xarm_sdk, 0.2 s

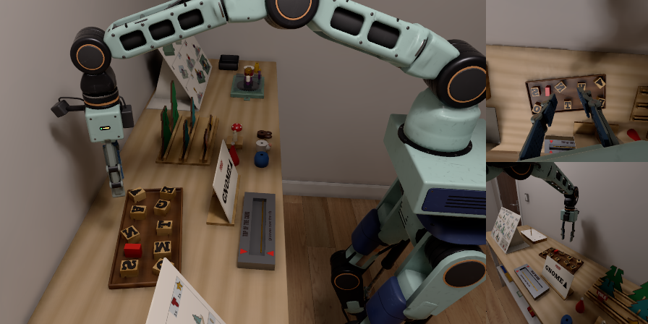R 702 102 960, 0 0 -100, 33 -94 0, 51. Base. Camera 406 771 1489, 4 -82 -57, -100 -6 3
arm.set_servo_cartesian([701.8, 102.1, 960.0, 180.0, 0.3, 19.4])
arm.set_gripper_position(311)
base.move(0.0, 0.0, 0.0)

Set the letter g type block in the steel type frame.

arm.set_servo_cartesian([691.0, 89.9, 952.0, 180.0, 0.3, 14.9])
base.move(-0.2, -0.2, 0.0)
